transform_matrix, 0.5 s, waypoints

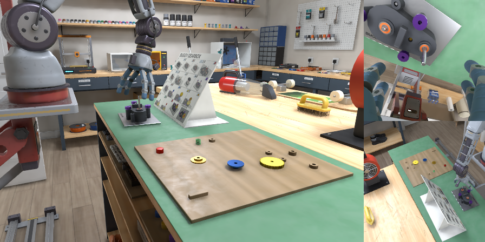R 532 83 120, -28 -10 -95, 44 -90 -4, 125, tips 18 -69 147, 18 72 147, -18 71 147, -18 -71 147. Base. Camera 287 -894 289, 40 88 -27, 91 -41 0
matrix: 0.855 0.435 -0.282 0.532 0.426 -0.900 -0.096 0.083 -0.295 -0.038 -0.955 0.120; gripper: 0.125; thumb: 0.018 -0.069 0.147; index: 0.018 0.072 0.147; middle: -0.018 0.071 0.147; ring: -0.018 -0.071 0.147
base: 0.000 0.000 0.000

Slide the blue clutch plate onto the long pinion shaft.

matrix: 0.800 0.548 -0.244 0.552 0.534 -0.836 -0.127 -0.018 -0.273 -0.029 -0.962 0.145; gripper: 0.092; thumb: 0.018 -0.055 0.147; index: 0.018 0.050 0.147; middle: -0.018 0.051 0.147; ring: -0.018 -0.052 0.147
base: 0.000 0.001 0.000
